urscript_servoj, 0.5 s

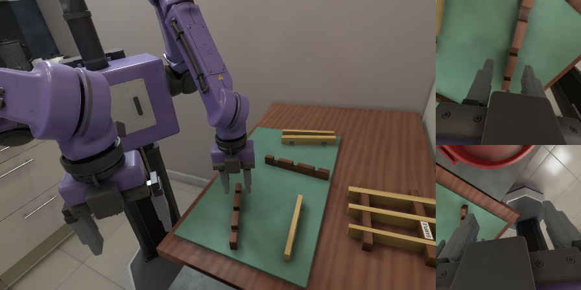R joints 133 12 51 79 111 91 -149, 535 -55 237, 0 1 -100, -21 -98 -1, 94. L joints 158 -11 5 121 25 -43 -26, 427 192 113, 0 0 -100, -58 -82 0, 43. Torso joints 704. Base. Camera 835 -24 520, -78 35 -52, 48 87 -14
servoj([2.3143, 0.2066, 0.8886, 1.3868, 1.9297, 1.5945, -2.5927]) # right
rq_move(0) # right
servoj([2.7584, -0.1938, 0.0838, 2.1073, 0.4342, -0.7534, -0.4624]) # left
rq_move(140) # left
set_torso([0.704])
set_base([0.000, 0.000, 0.0000])

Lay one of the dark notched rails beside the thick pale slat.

servoj([2.3139, 0.2064, 0.8881, 1.3841, 1.9294, 1.5965, -2.5959]) # right
servoj([2.6821, -0.2067, 0.1140, 2.1136, 0.4112, -0.6498, -0.4898]) # left
